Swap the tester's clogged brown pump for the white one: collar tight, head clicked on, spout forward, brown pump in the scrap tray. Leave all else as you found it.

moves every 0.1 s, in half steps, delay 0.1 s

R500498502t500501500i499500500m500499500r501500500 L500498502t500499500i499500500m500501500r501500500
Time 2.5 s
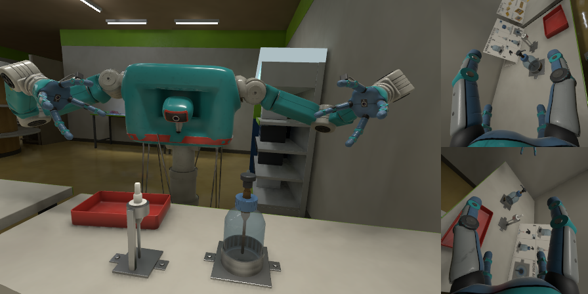C511 R411505384587538470473487405126t500427623i572500623m500572623r428500623e323512452 L574500373419537454452505588126t500573623i573500623m500427623r427500623e607506465

R500496502508504506500t500509500i491500500m500491500r509500500 L488498500500502498500t500491500i491500500m500509500r509500500
R500494504520512514500t500512500i488500500m500488500r512500500 L468498497498508496500t500488500i488500500m500512500r512500500
R498494504532522523500t500511500i489500500m500489500r511500500 L438500495496514492500t500489500i489500500m500511500r511500500
R498494506540528527500t500508499i490500499m500490499r510500499 L408500492496520486500t500492500i489500500m500511500r511500500
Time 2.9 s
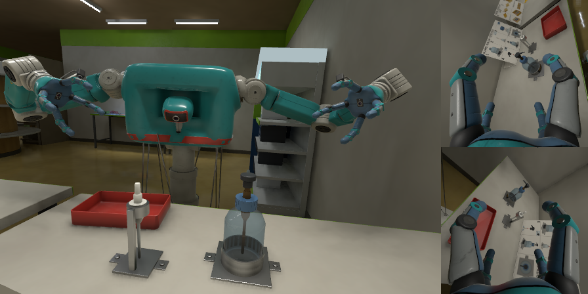C511 R411505384583547469468494406112t500437624i562500624m500562624r438500624e321508451 L570500373418539457456507589112t500563623i563500624m500437624r437500624e607506464

R496494506540534529500t500506500i490500500m500490500r511500500 L390500490498524484500t500494500i489500500m500511500r511500500
R494494504538538529500t500505500i489500500m500489500r511500500 L382502488498524484500t500495500i489500500m500511500r511500500e501470440
R494494504536542529500t500505500i488500500m500488500r512500500 L384502490500522484500t500495500i489500500m500511500r511500500
R492494506532544529500t500507500i489500500m500489500r511500500 L394500492502518484500t500494500i489500500m500511500r511500500
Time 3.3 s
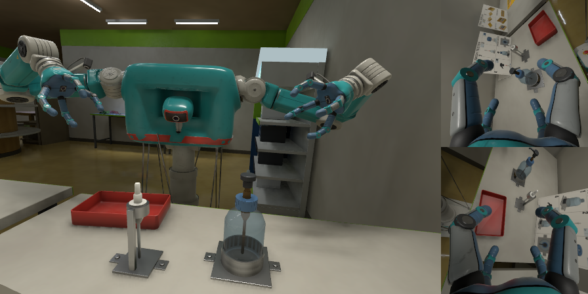C511 R410505385562572467444510418092t500445623i550500623m500550623r450500623e320491443 L546502371417548470473512595092t500555624i550500623m500450623r450500623e608502454

R490494506525548530500t500508500i489500500m500489500r511500500 L402498492502516484500t500492500i489500500m500511500r511500500
R488496504522550528500t500508500i495500500m500495500r505500500 L410498493504514484500t500491500i488500500m500512500r512500500
R484496504518554526500t500508500i495500500m500495500r505500500 L414500495504512484500t500491500i495500500m500505500r505500500
R480496504514556526500t500509500 L414500495506510484500t500491500i494500500m500506500r506500500
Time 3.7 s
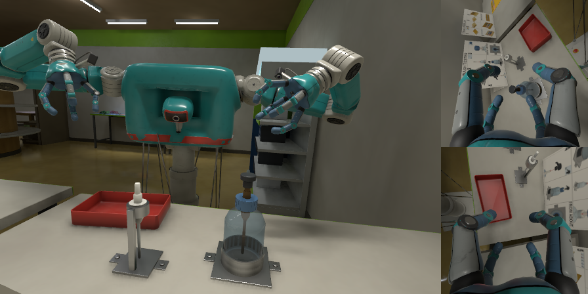C511 R407505386532588465417509445072t500455623i540500623m500540623r460500623e324481431 L525502369421558481486512598069t500545624i538500624m500462624r462500624e605496439

R476494502506550522500t500504499i491500498m500491498r509500498 L414500495506510482500t500489500
R474496502500542518500t500514497i476500493m500476493r524500493 L412498493506508480500t500492498i485500496m500515496r515500496
R480496502498528510500t500503499i496500499m500496499r504500499 L408498492508508478500t500496500i498500500m500502500r502500500
R492496502500512504500t500500501i507500502m500507502r493500502 L404498492510506476500t500492498i490500497m500510497r510500497
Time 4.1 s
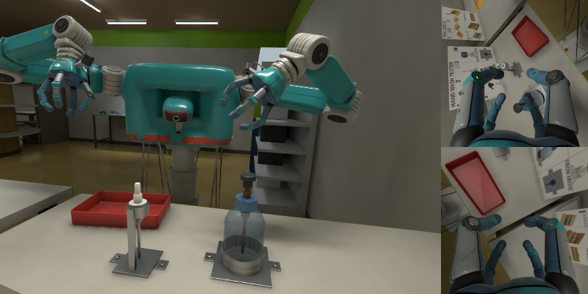C511 R401505386506592462403496477046t500466622i526500620m500526620r475500620e330475423 L507503368429570490494508600049t500534623i529500622m500471622r471500622e596493420

L400498492512504474500t500499500i505500501m500495501r495500501
R500498500500500500500 L396500492512504472500
R500498502i503500500m500503500r497500500 L408500494510502474500
L432498497508500478500t500501501
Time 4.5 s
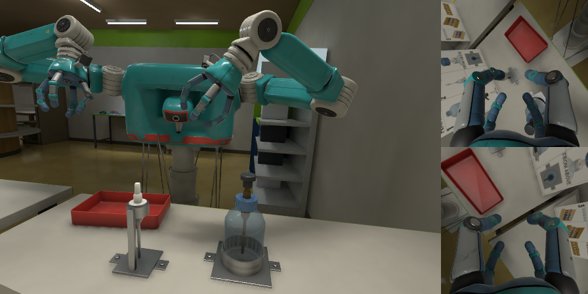C511 R401504386504592461402496480060t500463623i536500623m500536623r464500623e330474422 L485504366444583500499499600049t500532622i531500623m500469623r469500623e577488399

L462496499504500488500
L486496502502500496500
L498498502
hold
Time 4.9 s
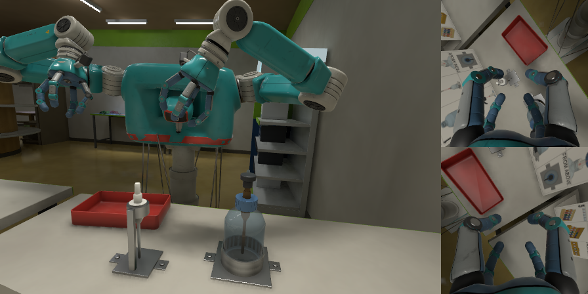C511 R401504386504592461402496480061t500463623i537500623m500537623r463500623e330474422 L478504366450587503498495600051t500533623i532500623m500468623r468500623e566485391

hold
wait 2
R500496504 L502494502
hold
hold
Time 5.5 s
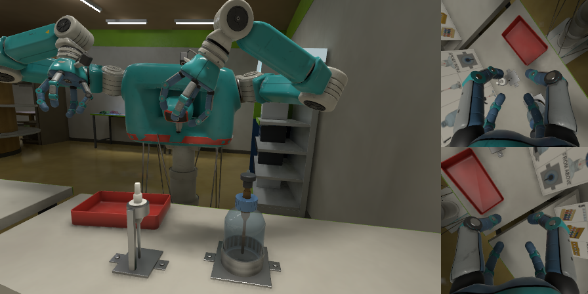C511 R401504386504592461402496480061t500463623i537500623m500537623r463500623e330474422 L479504366450587503498495600051t500532623i532500623m500468623r468500623e566485391

hold
hold
B499500505
B497500514
B495500525
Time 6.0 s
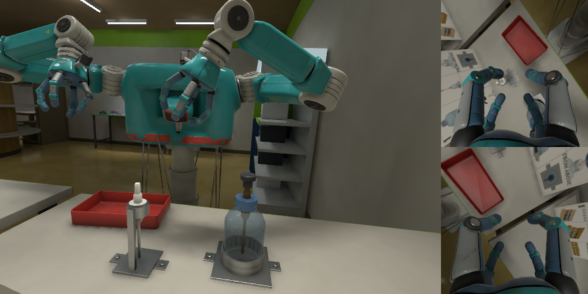C511 R401504386504592461402496479061t500463623i537500623m500537623r463500623e330474422 L479504366450587503497495600051t500532623i532500623m500468623r468500623e566484392

R502496504 L502496506 B492501534
R502496502 B490502542
B489503552
R502498500 L502498500 B487504561
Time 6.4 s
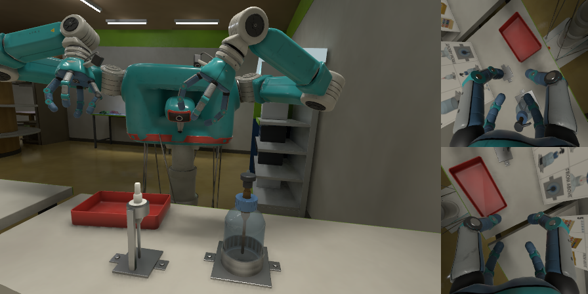C511 R409504384508592462405496470061t500463623i537500623m500537623r463500623e335474414 L489504372450587498488496599051t500532623i532500623m500468623r468500623e572484404

B486505570
B484506580
R502498500 L502498502 B483508588
B483509597
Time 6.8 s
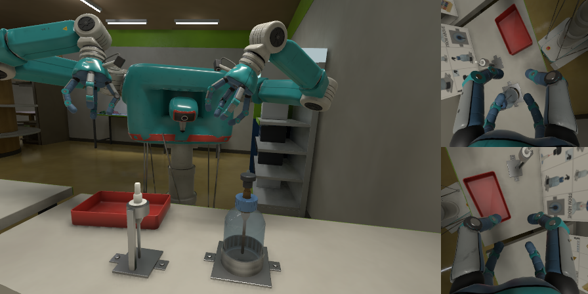C511 R423504383514592464411496455061t500463623i537500623m500537623r463500623e344474401 L503504383451587490472495596051t500532623i532500623m500468623r468500623e580484428

B483511604
B483513609
B484514611
B485517610
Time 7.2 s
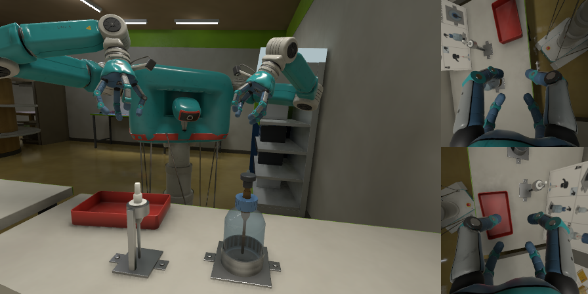C511 R442504384522592468423496436061t500463623i537500623m500537623r463500623e361474384 L521504403454587479452496587051t500532623i532500623m500468623r468500623e586485462

R501498498 L503498499 B485518608
B485520606
B486523601
B487525595
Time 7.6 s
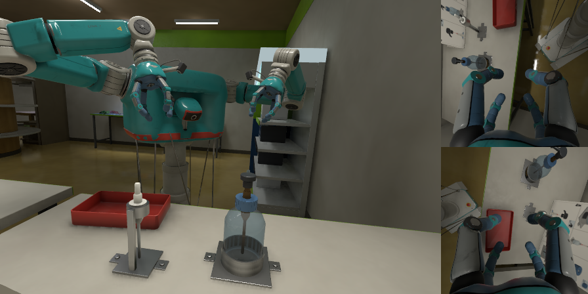C511 R462504388528592473440496420061t500463623i537500623m500537623r463500623e383474370 L535504424460587469433496574051t500532623i532500623m500468623r468500623e584484497

R500498500 B488527590
B489528583
B490531573
L499498498 B492532562
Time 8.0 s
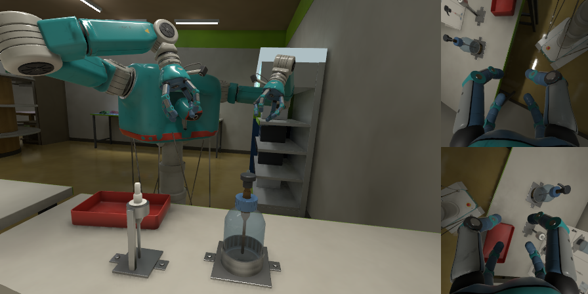C511 R478504393533592479455496411061t500463623i537500623m500537623r463500623e404474362 L542504442466587463421496561051t500532623i532500623m500468623r468500623e577485524

R497498500 B493534551
L500498500 B495536535
B497537522
B499538514
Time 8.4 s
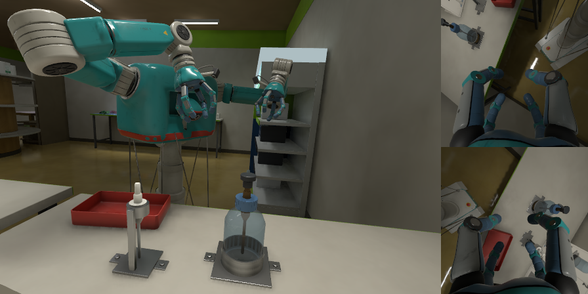C511 R488504397535592483465496406061t500463623i537500623m500537623r463500623e418474358 L546504453471587459414496552051t500532623i532500623m500468623r468500623e571485539

R500498500 B500539508
L499498498 B502540515
B504541524
L501498502 B506542528
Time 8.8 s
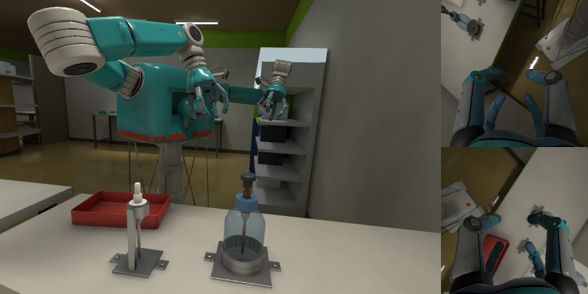C511 R497504400536592486473496404061t500463623i537500623m500537623r463500623e430474354 L550504460475587457410496544051t500532623i532500623m500468623r468500623e568484547

B507543535
R500498500 B509545542
B511547547
R503498501 L501498502 B512549553
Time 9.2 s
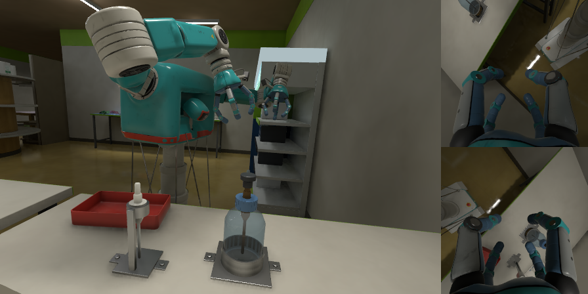C511 R517504406538592492490496401061t500463623i537500623m500537623r463500623e457474350 L560504474482587453404496529051t500532623i532500623m500468623r468500623e563484563

B512551557
B512553558
B512556557
B512559554
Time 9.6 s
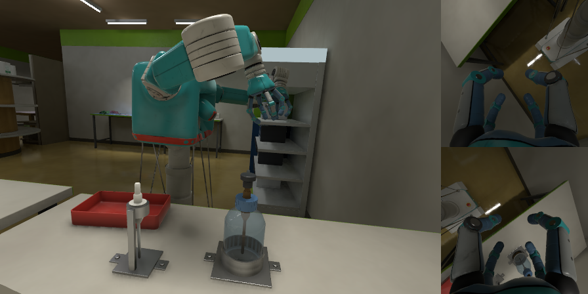C511 R542504418539592501512496401061t500463623i537500623m500537623r463500623e496474351 L569504495493587450400496506051t500532623i532500623m500468623r468500623e552484582

R500498502 L500498502 B512561551
B511563546
B510566539
B510568530
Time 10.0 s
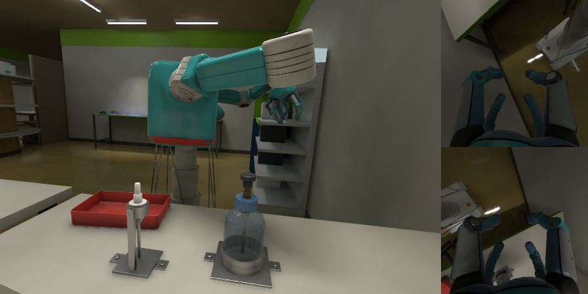C511 R563504435538592509533496406061t500463623i537500623m500537623r463500623e533474359 L572504515503587450401495485051t500532623i532500623m500468623r468500623e537484597

B511570519
B511572510
R499498498 L500498498 B510573500
hold
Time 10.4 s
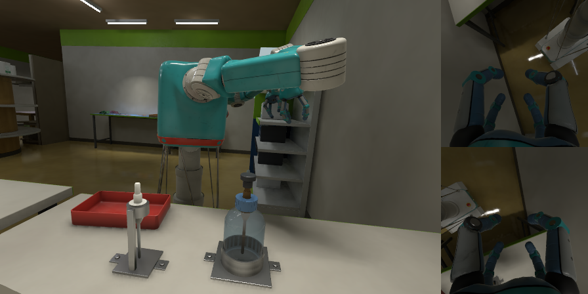C511 R572504446536592513543496410061t500463623i537500623m500537623r463500623e552474368 L573504526509587451403495474051t500532623i532500623m500468623r468500623e527484604

L497496497 B506574478
B506574476
B505571497
B508570492
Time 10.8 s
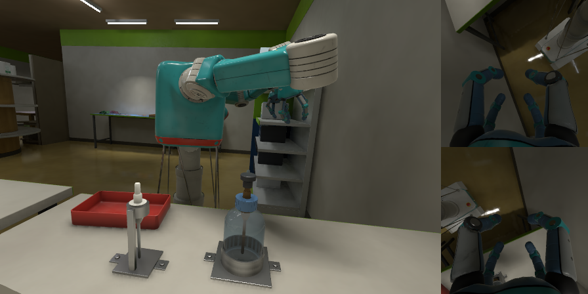C511 R569504440537592512539496408061t500463623i537500623m500537623r463500623e546474364 L574504521507587451402496479051t500532623i532500623m500468623r468500623e534485601

B512570461
R498498491 B513570443
R493496492 L493494492 B513569434
B514567427
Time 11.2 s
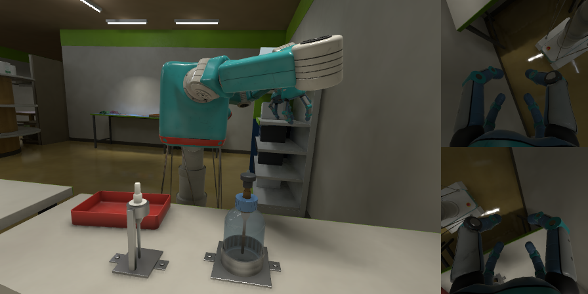C511 R571504439537592510536496407061t500463623i537500623m500537623r463500623e548474365 L579504519505587450402496482051t500532623i532500623m500468623r468500623e537484602

R500498500 L502500500 B515565421
R501500496500502500500 B516564414
L498496498 B517562410
B518559408
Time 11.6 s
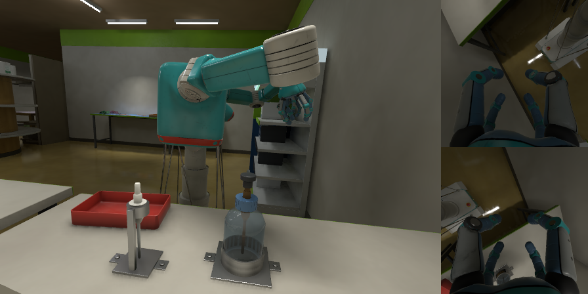C511 R566504426539592504520496402061t500463623i537500623m500537623r463500623e533474356 L586504504497587450400495498051t500532623i532500623m500468623r468500623e557484593

L502498498500502500500 B520556403
B521554397
R500498498 B522552394
L498498500 B522549391
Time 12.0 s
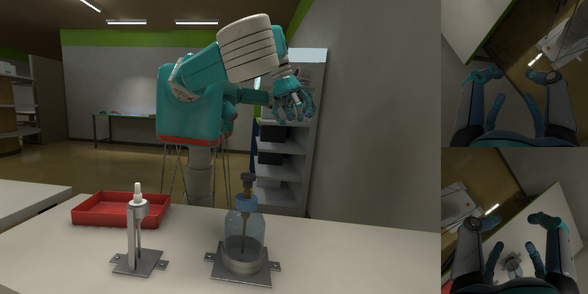C511 R557504410539592496500496400061t500463623i537500623m500537623r463500623e511474349 L592504482487587452402495519051t500532623i532500623m500468623r468500623e581484576

B522546389
B520542387
R497498499 B519539385
B517535386
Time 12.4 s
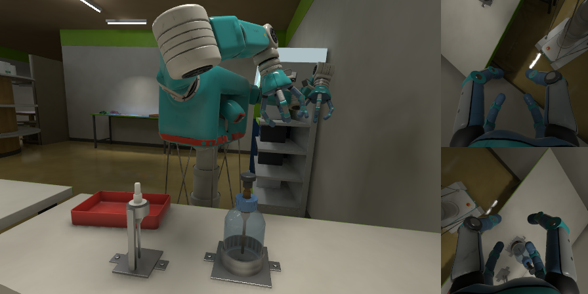C511 R544504393537592487476496403061t500463623i537500623m500537623r463500623e485474345 L596504455476587456409495542051t500532623i532500623m500468623r468500623e607484549

B516531387
L497498499 B516527387
B517524386
B518520387
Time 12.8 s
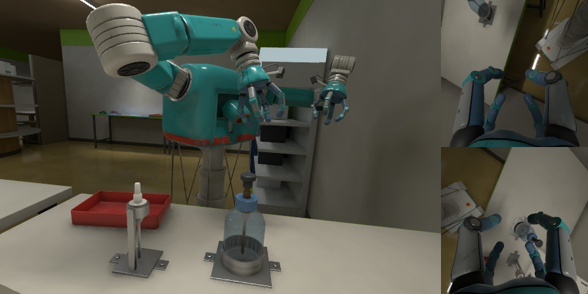C511 R526504381532592478453496412061t500463623i537500623m500537623r463500623e457474349 L592504428466587464422496563051t500532623i532500623m500468623r468500623e626484516

B518517389
R499498499 B518513391
B518510395
B518507400
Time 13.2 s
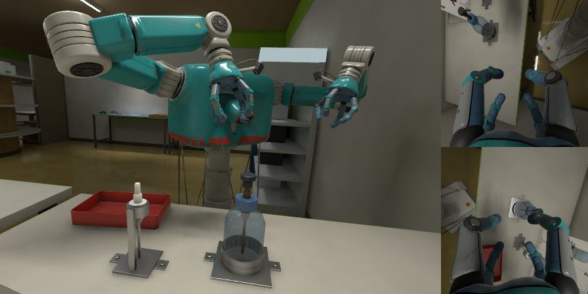C511 R506504373526592471433495426061t500463623i537500623m500537623r463500623e431474359 L581504403458587473440496580051t500532623i532500623m500468623r468500623e636484480

B518504406
B518501416
B517498424
B517496433
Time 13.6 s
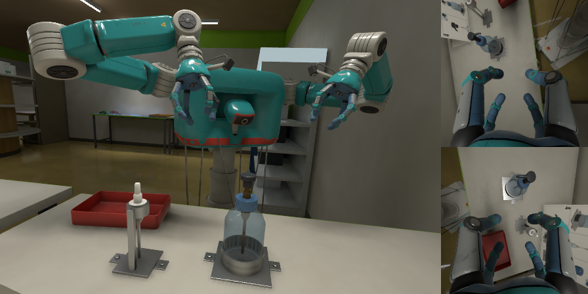C511 R486504370518592466417496444061t500463623i537500623m500537623r463500623e409474375 L566504382453587484460495592051t500532623i532500623m500468623r468500623e637484443

R500498500 B516493443
B514492453
R502498501 B512490464
B511488473
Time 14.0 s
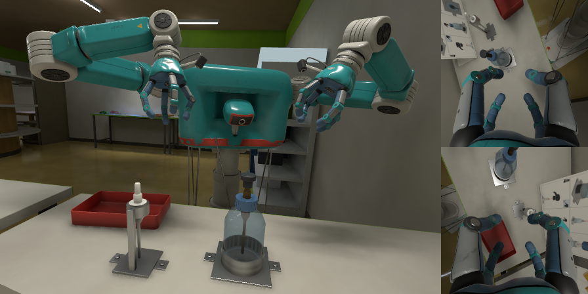C511 R471504370512592463409496460061t500463623i537500623m500537623r463500623e395474390 L551504367451587493477495597051t500532623i532500623m500468623r468500623e631484414

L502498502500498500500 B509486481
R500498498 B506485489
R502498500500498500500 L504498501 B503484495
B501484497
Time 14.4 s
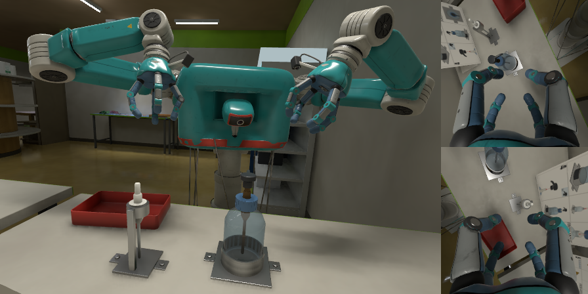C511 R465505369509592462406496467061t500463623i537500623m500537623r463500623e390474396 L545504360450587496484495599051t500532623i532500623m500468623r468500623e628484399

R499496506500500500500
R500496502
hold
L499496504
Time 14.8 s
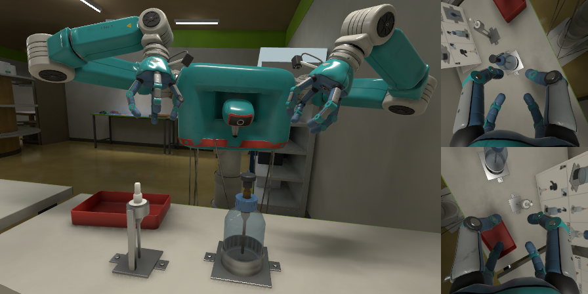C511 R465504369509592462406496466061t500463623i537500623m500537623r463500623e390474395 L545504360450587496484495599051t500532623i532500623m500468623r468500623e628484398

hold
hold
hold
hold
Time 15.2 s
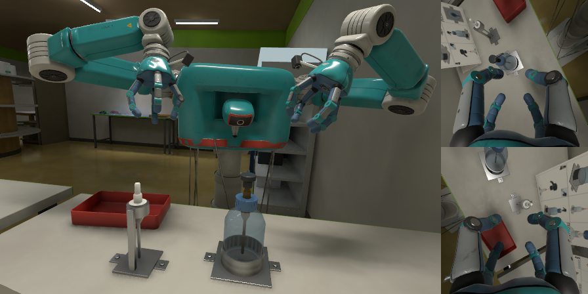C511 R465504369509592462406496466061t500463623i537500623m500537623r463500623e390474395 L545504360450587496484495599051t500532623i532500623m500468623r468500623e628484398

B500500500 E498499
E481494
E452484
E420474
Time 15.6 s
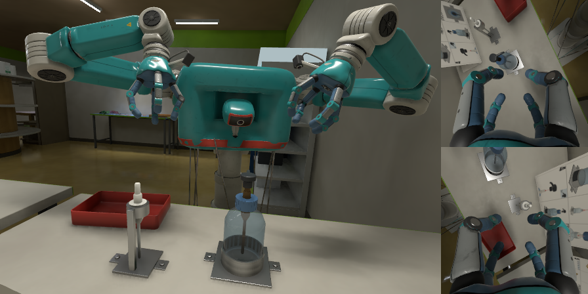C511 R465504367509592463406496466061t500463623i537500623m500537623r463500623e391474394 L545504359450587496484495599051t500532623i532500623m500468623r468500623e628484398

R497496508 L497494506 E401468
L498498500 E403468
E426476
hold
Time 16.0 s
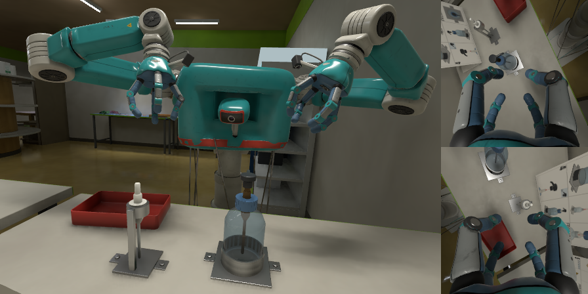C511 R465504369509592463406496466061t500463623i537500623m500537623r463500623e390474395 L545504360450587496484495599051t500532623i532500623m500468623r468500623e628484398

hold
hold
hold
hold
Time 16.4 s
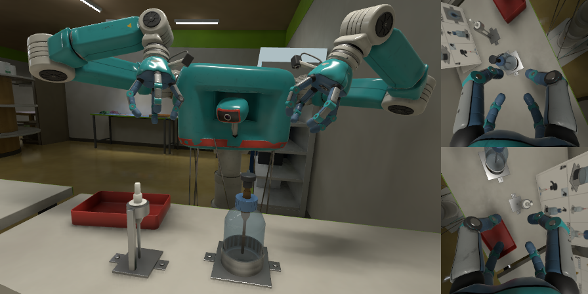C511 R465504369509592462406496466061t500463623i537500623m500537623r463500623e390474395 L545504360450587496484495599051t500532623i532500623m500468623r468500623e628484398

R503496501 L503496503
hold
L494502496501498497500
L480508486505496492500
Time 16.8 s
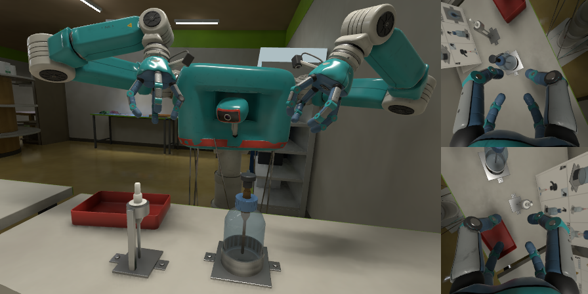C511 R465504369509592462406496466061t500463623i537500623m500537623r463500623e390474395 L545504360450587496484495599051t500532623i532500623m500468623r468500623e628484398

R498498501 L461508477508490482500
L441506465511480474500
L431504460513474467500
L432504462510472466500
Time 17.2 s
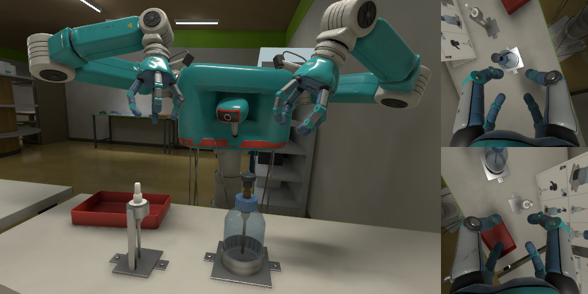C511 R465504369509592462406496466061t500463623i537500623m500537623r463500623e390474395 L536506354464593499473491596051t500532623i532500623m500468623r467500623e616480391

L438508466509472469500
L443514469506472472500
L449524473502472473500
L454536475501474474500
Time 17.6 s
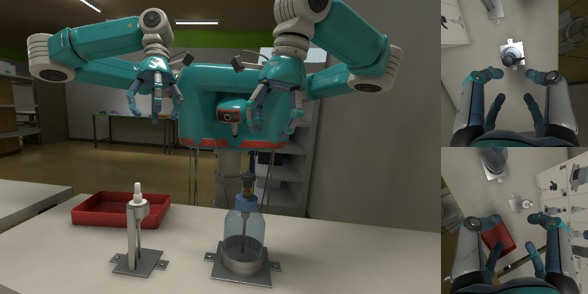C511 R465504369509592462406496466061t500463623i537500623m500537623r463500623e390474395 L523510346486599500452493587051t500532623i532500623m500468623r468500623e592472384

L465542481501478480500
L479544489499484487500
L490532495500492494500
L496514501
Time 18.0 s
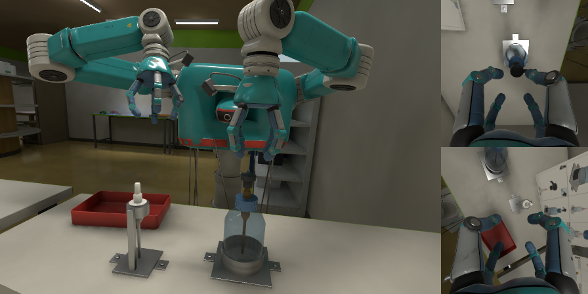C511 R465504369509592462406496466061t500463623i537500623m500537623r463500623e390474395 L517519342500600500439500579051t500532623i532500623m500468623r468500623e576472384

hold
hold
hold
L498518505t500491500i492500500m500508500r508500500
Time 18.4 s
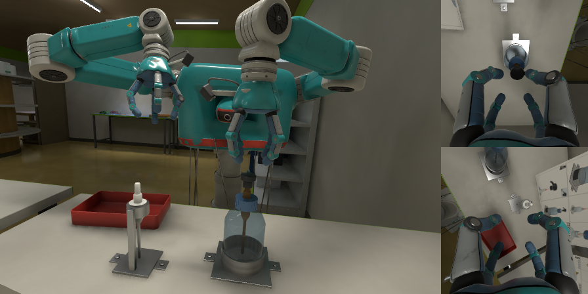C511 R465504369509592462406496466061t500463623i537500623m500537623r463500623e390474395 L517520342500600500439500579051t500532623i532500623m500468623r468500623e575473384

L495538508t500487500i489500500m500511500r511500500
L494548511t500487500i488500500m500512500r512500500
L494542511t500494500i489500500m500511500r511500500
L497526508t500495500i495500500m500505500r505500500
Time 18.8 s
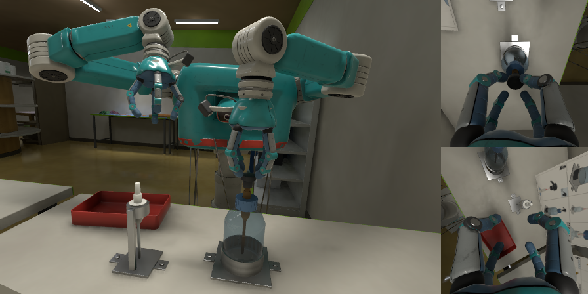C511 R465504369509592462406496466061t500463623i537500623m500537623r463500623e390474395 L516528344500600500439500579029t500520624i522500623m500478623r478500623e575477384

Lt500499500i495500500r505500500
Lt500491496i489500495m500512494r511500495
Lt500484491i478500488m500523487r522500488
Lt500481489i475500484m500527484r525500484
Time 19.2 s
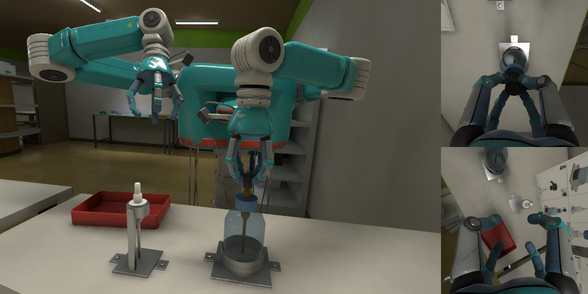C511 R465504369509592462406496466061t500463623i537500623m500537623r463500623e390474395 L516530344500600500439500579024t500518623i519500623m500480623r481500623e576479384

Lt500483491i477500486m500525486r523500486
Lt500483490i476500485m500526485r524500485
Lt500487494i482500491m500520490r518500491
L499490503t500485492i479500488m500523488r521500488
L499480503t500486492i480500489m500522488r520500489
L499468503t500484491i478500487m500524486r522500487
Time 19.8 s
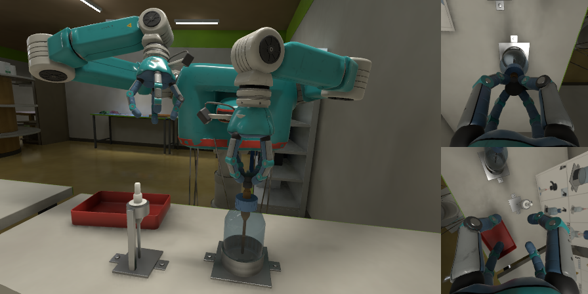C511 R465504369509592462406496466061t500463623i537500623m500537623r463500623e390474395 L516530344500600500439500579023t500517623i518500623m500480623r482500623e576479384

L503462501t500486492i480500489m500522488r520500489
L509452501497500499500t500487493i481500490m500521489r519500490
R503498501 L523444499494500500500
R519502493504502500500 L559456498484500502500t500486493i480499489
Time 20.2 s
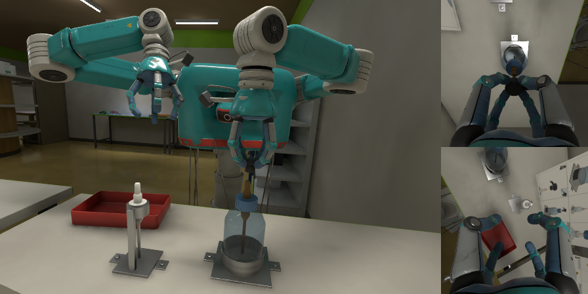C511 R465504369509592462406496466061t500463623i537500623m500537623r463500623e390474395 L517521344500600499439501579023t500517623i518500623m500481623r482500623e576475384

R538508483508506499500 L598478498474498504500
R568514469513510499500 L618492495469498503500r520499489e639506517
R587520458517514500500 L620494494469500503500e633510528
R597524452520516501500 L616494496469500503500
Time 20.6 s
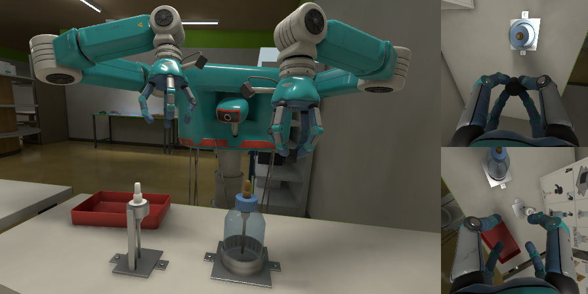C511 R475507364508595469404499471061t500463623i537500623m500537623r463500623e399476387 L537517342498598480438515577023t500517623i518500623m500481623r482500623e598472385

R603524451520516501500 L617494498468500502500
R605524451520516501500 L613494499469500503500
R603526449520516501500 L603496499471500503500
R601530450520516501500 L581496499479500502500
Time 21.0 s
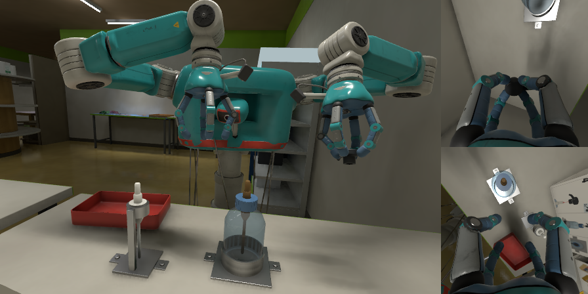C511 R497513353504599484401501483061t500463623i537500623m500537623r463500623e423480376 L562516341496591458438531572023t500517623i518500623m500481623r482500623e625474396

R594538455518516502500 L555496498486500501500
R571556466514514503500 L528496500
R543566479511510502500
R517564489506508500500
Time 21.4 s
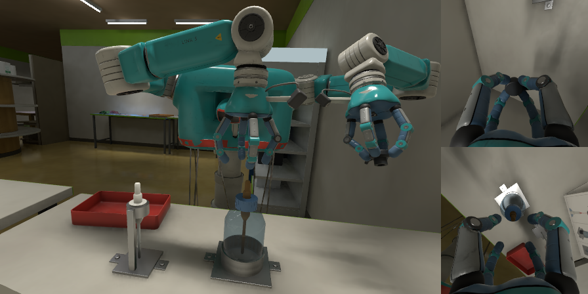C511 R514524345500600497400500494061t500463623i537500623m500537623r463500623e446482372 L572516341495586450438537569023t500517623i518500623m500481623r482500623e636475404

R503550497504504499500
R501528502502502499500
hold
hold
